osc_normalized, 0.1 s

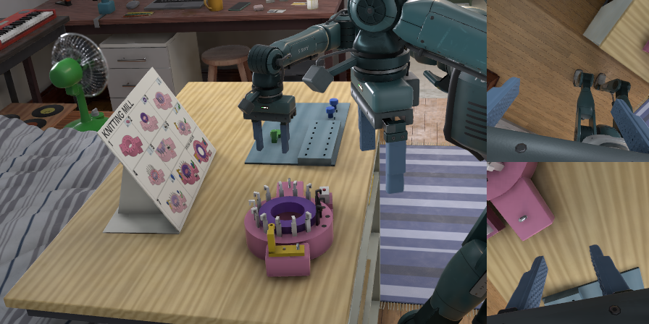R 458 -288 123, 0 0 -100, 87 -49 0, 52. L 387 331 388, 0 0 -100, 0 -100 0, 110. Base. Camera 608 1077 800, -5 -89 -46, -99 11 -10

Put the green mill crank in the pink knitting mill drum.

[-0.023, -0.142, -0.009, -0.004, 0.006, -0.039, 0.06, 0.000, 0.000, 0.000, 0.000, 0.000, 0.000, -1.00, 0.000, 0.000, 0.000]
